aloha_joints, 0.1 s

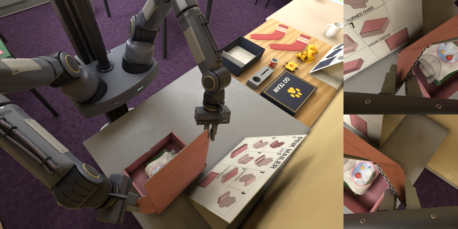R joints 27 39 26 80 -23 46 -38, 610 -270 230, 33 27 -91, 63 -78 0, 13. L joints -26 46 -21 82 13 36 -38, 613 61 231, 33 -27 -91, -63 -78 0, 13. Torso joints 593. Base. Camera 729 -251 832, -39 39 -83, 68 73 2
[-0.452, 0.806, -0.373, 1.427, 0.223, 0.635, -0.670, 0.12, 0.473, 0.689, 0.459, 1.392, -0.410, 0.799, -0.658, 0.12, 0.593, 0.000, 0.000, 0.000]

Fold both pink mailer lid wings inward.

[-0.459, 0.807, -0.377, 1.431, 0.223, 0.626, -0.663, 0.11, 0.470, 0.690, 0.458, 1.393, -0.412, 0.796, -0.657, 0.11, 0.593, 0.000, 0.000, 0.000]
